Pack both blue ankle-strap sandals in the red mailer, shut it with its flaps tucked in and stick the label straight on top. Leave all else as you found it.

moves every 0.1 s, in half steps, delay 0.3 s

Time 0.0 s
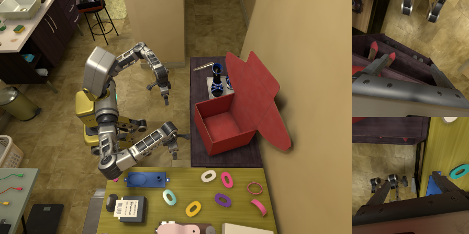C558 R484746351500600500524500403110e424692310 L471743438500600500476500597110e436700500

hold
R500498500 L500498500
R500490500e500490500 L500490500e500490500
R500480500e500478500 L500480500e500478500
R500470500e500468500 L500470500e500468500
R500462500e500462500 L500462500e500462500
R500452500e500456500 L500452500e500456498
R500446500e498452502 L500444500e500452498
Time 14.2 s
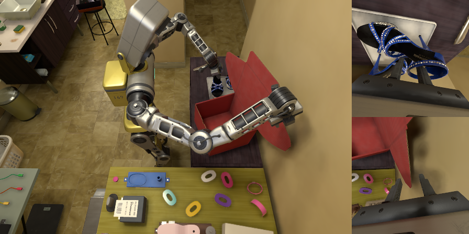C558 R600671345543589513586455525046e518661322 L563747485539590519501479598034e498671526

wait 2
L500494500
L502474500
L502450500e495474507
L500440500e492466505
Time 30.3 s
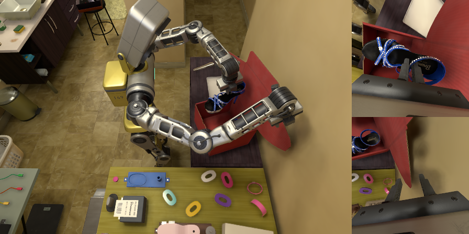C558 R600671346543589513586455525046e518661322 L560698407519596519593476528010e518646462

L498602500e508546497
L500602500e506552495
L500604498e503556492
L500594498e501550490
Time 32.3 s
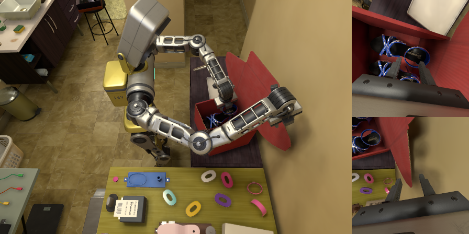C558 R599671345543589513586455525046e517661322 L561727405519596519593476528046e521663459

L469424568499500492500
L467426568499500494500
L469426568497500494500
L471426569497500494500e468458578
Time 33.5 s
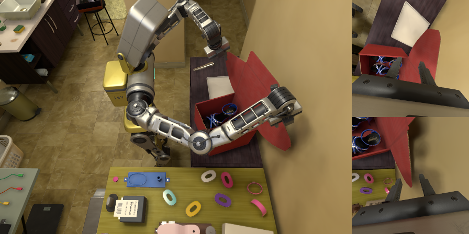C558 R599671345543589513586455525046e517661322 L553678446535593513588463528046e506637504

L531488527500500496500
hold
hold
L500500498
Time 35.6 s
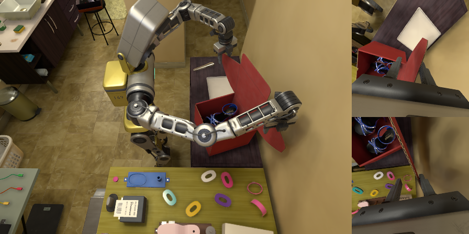C558 R593686344514599504598486510046e521662329 L558687455513599504587486546046e507645508

hold
hold
hold
hold
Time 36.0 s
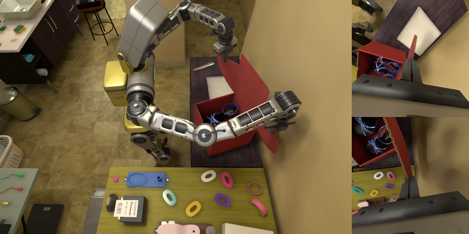C558 R593686344513599504598486511002e521662329 L558687454514599504588486546002e507645508

R498500498500504500500 L496502500500496500500
R486502499502516502500 L485504492498484500500
R472504499504532502500e486512467 L474506483496468498500
R464504502504542502500e479508458 L467508473494458499500
R460504504506546503500e477502458 L465508470494454499500
R461504510504548504500e476496462 L468506465492452501500
R461502514505548506500e479490470 L472504463492452501500
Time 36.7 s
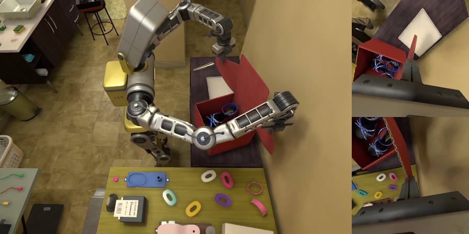C558 R590686344514599504599486499002e520663325 L556688453514599504582486556002e507644509

R466500518505548506500e484478478 L478502460492452503500
R468498522503548508500e491482489 L483502458492454503500
R473498525503548508500e493482495 L489500457492454505500
R475498529503546508500e498484500 L493498456492454505500
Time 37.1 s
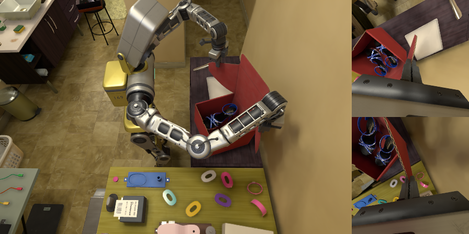C558 R582687345513599504593489465002e515663317 L549689446513599504557489581002e508643507

R477496531503546506500e500482504 L497498454494454505500
R480496534503546506500e501482506 L501498454494452505500e512486459
R480496536503546506500e503486508 L503498453494454503500
R482496538502548504500e503484508 L507498453494454503500
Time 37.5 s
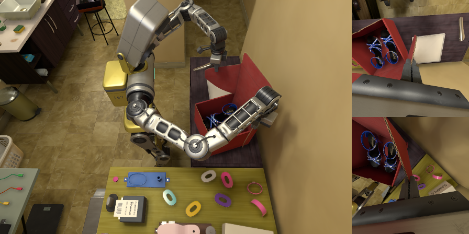C558 R575687351509600503576495435002e513659315 L546688437509600503526495596002e510641500

R482498540502548504500e503482510 L509500451496454500500
R484500536502544500500e501486506 L507502453498456498500
R474510523505532491500e486504479 L494514460499468488500
R467522510508520483500e467514453 L477528470502480478500
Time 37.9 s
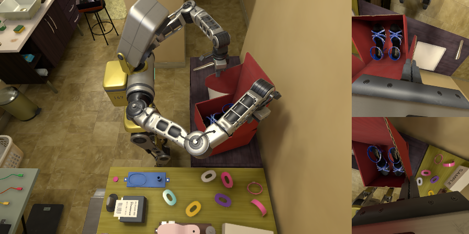C558 R571686358506600502549499413002e513656317 L546688427505600502492499600002e512638491

R459530496509510475500e453524439 L466536480507492473500
R459536488509504473500 L462542484509498471500
R460538486509500473500 L464544488509500471500
R464542488509500473500 L467546489509502471500
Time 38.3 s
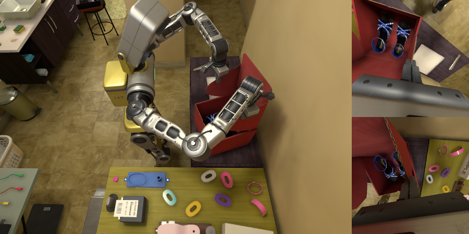C558 R566689363513599504525500403002e510655312 L545690418513599504467501594002e513635484

R467542489507500475500 L471546491507502473500
R471540491508500479500 L475544493508500477500
R481524494505500487500 L487528495502500486500
R494510499 L496512498
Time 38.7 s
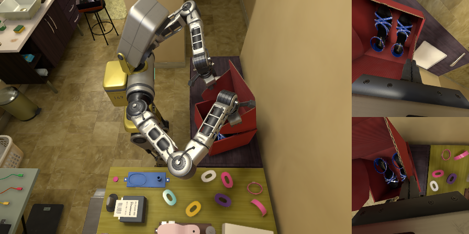C558 R557697361535593511524502403002e496662299 L537699416535593511466502594002e512632480

hold
hold
R500500500498500504529
hold
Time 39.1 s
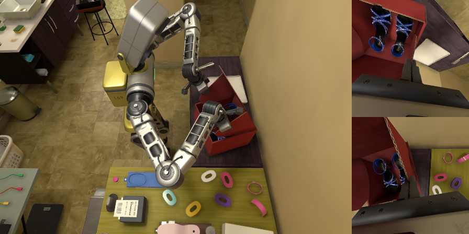C558 R553702360546588514524503403002e488666294 L534705415546588514466503594002e512632475

hold
hold
R500498498 L502502500498500502500
R493478493496496502500
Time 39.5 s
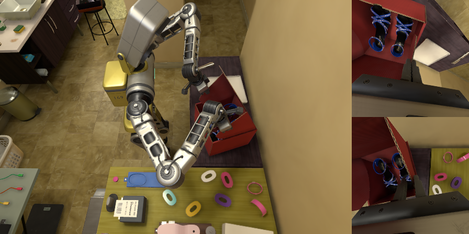C558 R553702360545588514524503403030e488665294 L534705415546588514466503594002e512632474

R487458487497494508500
R489454487508496519500
R497460488521502530500
R505470489532508535500
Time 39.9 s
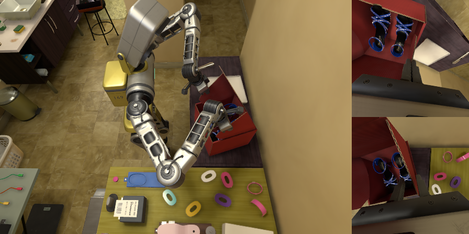C558 R553700359544589513525502403031e488665294 L534705415546588514467503594002e512632474

R509478493536512536500
R511482493538514538500
R512482495538514538500
R512482495538512538500
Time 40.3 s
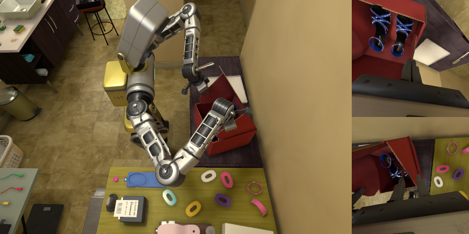C558 R551692357527593526522520405031e488663294 L534705415546588514467503594002e512632474

R513480495538512538500
R513480493538514538500
R513478493538514538500
R513476495538514538500
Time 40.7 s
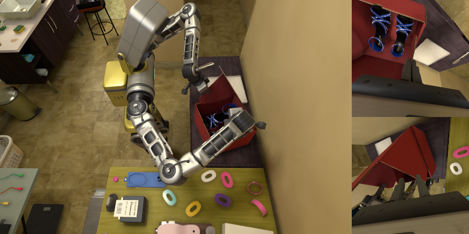C558 R554687355505586550503550414031e491664296 L534705415546588514467503594002e512632474

R515474494536512538500
R515474494535510541500
R516470496533510543500
R514468499529508545500
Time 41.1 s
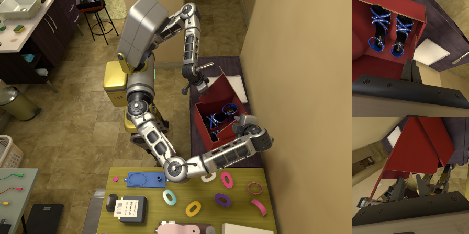C558 R556682354489567573478570432031e495667298 L534705415546588514466503594002e512632474

R516466500527506547500
R516464502527506549500
R516462502525506550500
R515462508523504548500e527522529
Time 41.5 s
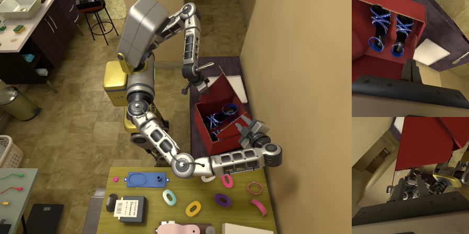C558 R560676353478542588451573453031e501669303 L534705415546588514466503594002e512632474

R512466521523502546500e519530524
R502476538518502534500e503536508
R491484551510502521500e492540497
R486494554e489538495 L500502500
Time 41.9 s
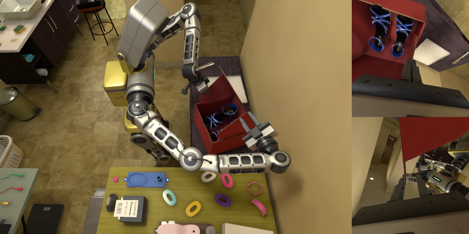C558 R563668353471514595425558469031e508672309 L534705415546588514466503594002e512632474

R485498548502500502500e492528497
R491500529e496514498
R497500510e498506500
hold
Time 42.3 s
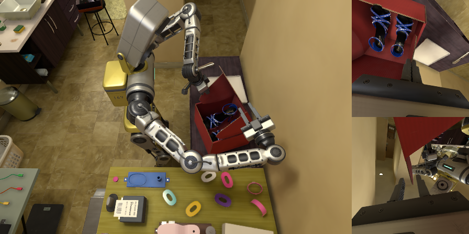C558 R562664363471500596415547474031e508680310 L534705415546588514466503594002e512632474

hold
R500500500500500500469 L500502500498500502540
L500502500498500502540
L502500500498500502540
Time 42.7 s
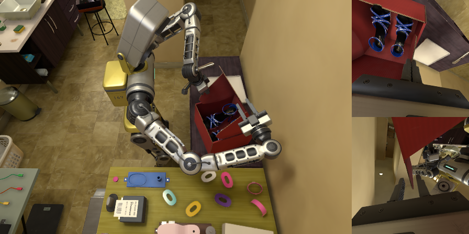C558 R561664367471500596415547474031e507682310 L534705415546588514467503594002e512631474

L500498500500500500528
hold
hold
L500498500
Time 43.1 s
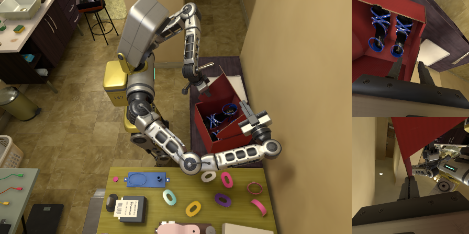C558 R561664367471500596415547475001e507682310 L534706415545588513467503594053e512632475

L492484499500502504500
L484466502501504506500
L479458510501506508500
R500502500500500498500 L476460521499506508500
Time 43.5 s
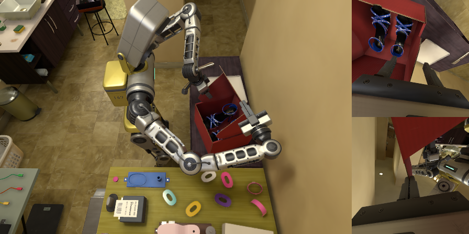C558 R561664367471500596415547475001e507682310 L534705415545588514467503594070e512632475

R494506499504500483500e496516500 L474470543499504508500e480484554
R485512496511500467500e492532503 L475482565499502506500e476490573
R479518494514498458500e488538501 L481490570493502507500e476504591
R479520492515498454500 L493494565485502508500e472518599
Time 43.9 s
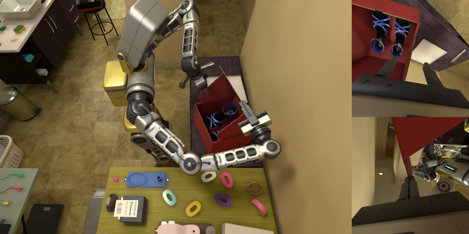C558 R561664367471500596416547475001e507682310 L529697417541590512470501595070e510629480

R477524492515500450500 L507498548479504506500
R477526492515500450500 L515500529474504505500
R477530492515500450500 L522502516474504503500
R477532492515500450500 L523502512474504503500
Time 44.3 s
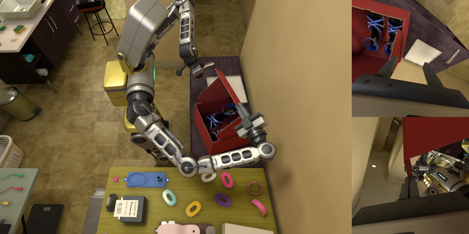C558 R557667366471500596432571480001e504688309 L526694431537593505472505596070e505629498

R477536492515498450500 L525502507474506503500
R477538492515498450500 L526502503472506503500
R477540492515498450500 L528502501472504503500
R479542492515500450500 L526502501472504503500
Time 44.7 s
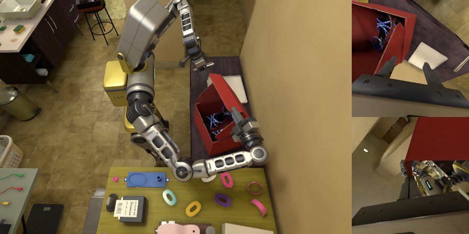C558 R551672364471500596462592489001e499694306 L530695435534593486475523594070e500637514

R479542492515500450500 L526500501472504503500
R481544494515500450500 L526500501472506503500
R483544494515498450500 L526502501474506503500
R485546496515500450500e480522502 L526502499474504503500
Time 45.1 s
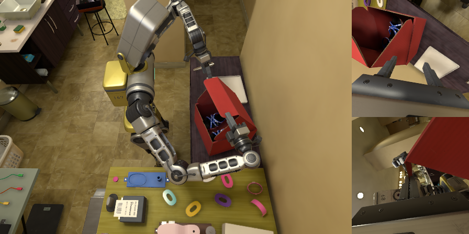C558 R546680362471500596497600500001e493700305 L535695436531589466477541588070e496646523

R485548496515500450500 L524502497472504503500
R485548496515500450500 L521506494472506503500
R490546497515500450500e485522506 L521512488472504503500
R492546497515500450500e487518505 L515518474474504503500
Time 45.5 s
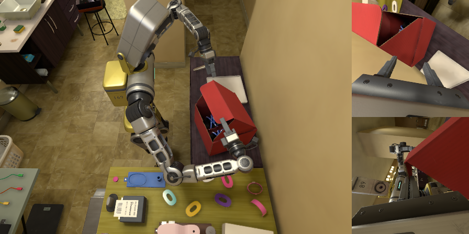C558 R542689361471499596533594511001e488706306 L541695436527581448479557579070e493654528

R492548497515500450500e487522509 L501530456482504502500
R494548499515500452500e490524515 L490542441490502501500e528510479
R496548498515500452500 L481546438
R496548498515500452500 L480544446
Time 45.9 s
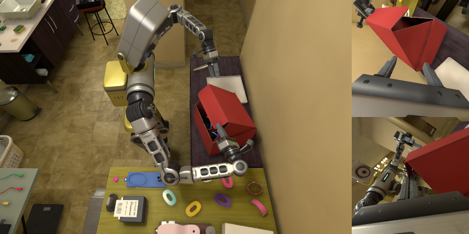C558 R540699360471499596564574520001e485710307 L545697433523570432480572567070e492662530

R496548498513502454500 L481542458
R496546500513502456500 L484540467
R496544500510500465500 L485534475
R496542498509500473500e494506503 L488532481
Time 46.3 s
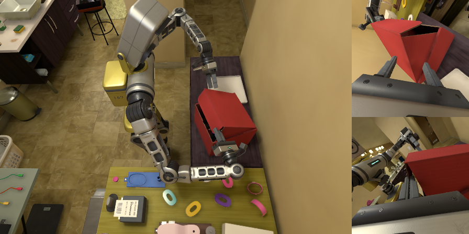C558 R538709360470499595586544527001e483716311 L541706421522567429481575564070e499664525

R494540499506502479500e493498493 L490530485
R496534498504502483500e494500497 L491530487
R494530499503500490500e494504503 L491528487
R494526499 L491526487
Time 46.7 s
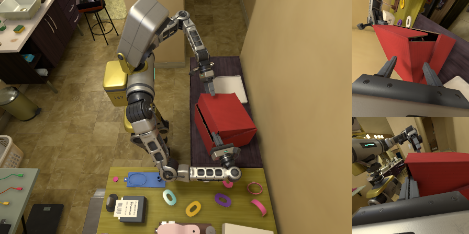C558 R537719359470500595594518529001e482719313 L538714415522567429480575564070e502666521

R496516500 L493516493
R498506500 L498506498
hold
hold
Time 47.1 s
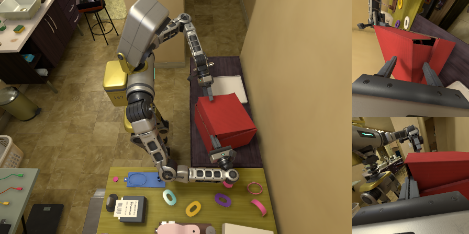C558 R536725359470500595595510530001e481719313 L536720412522567429480575564070e504670519

R498498500500502500510 L500504498
R496498498500502500508 L499508494
R496498498
R500500496
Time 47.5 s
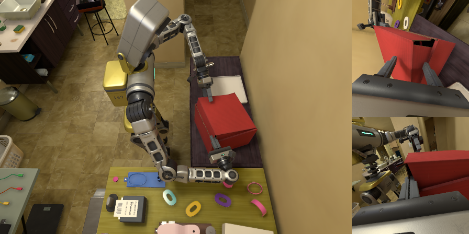C558 R536726359470500596595510529001e480720314 L536721411522567429480575564070e504670519

R508500477
R515500456e522474484
R518500446e528464479
R519500448e528462479
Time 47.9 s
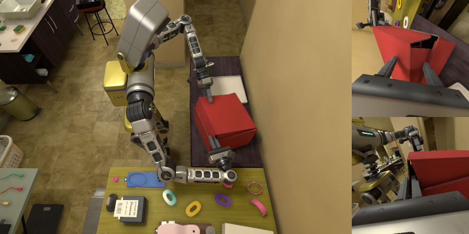C558 R535726358471500596595510529009e479720313 L536722411522567429481575564069e505671518

R511500467e519474486
hold
hold
hold
